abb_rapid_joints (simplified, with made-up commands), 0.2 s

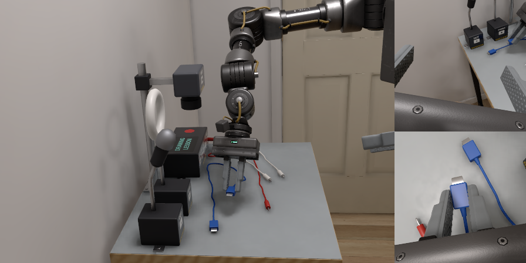R joints 87 32 -112 94 -32 -11 -82, 622 -130 71, 37 42 -82, 76 -65 1, 20. L joints 22 48 -7 134 -51 -19 -126, 522 219 282, 71 -66 -25, -69 -59 -42, 110. Torso joints 747. Camera 1039 743 578, -34 -88 -35, -92 38 -7
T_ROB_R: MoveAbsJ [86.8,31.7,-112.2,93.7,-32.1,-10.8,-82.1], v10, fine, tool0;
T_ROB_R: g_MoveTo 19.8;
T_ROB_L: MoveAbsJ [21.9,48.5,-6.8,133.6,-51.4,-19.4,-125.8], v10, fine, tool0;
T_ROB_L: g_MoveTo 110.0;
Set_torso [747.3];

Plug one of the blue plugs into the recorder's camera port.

T_ROB_R: MoveAbsJ [86.3,39.1,-111.8,105.6,-35.9,-26.4,-66.4], v300, fine, tool0;
T_ROB_R: g_MoveTo 0.0;
T_ROB_L: MoveAbsJ [22.0,48.6,-6.7,133.6,-51.5,-19.4,-125.6], v10, fine, tool0;
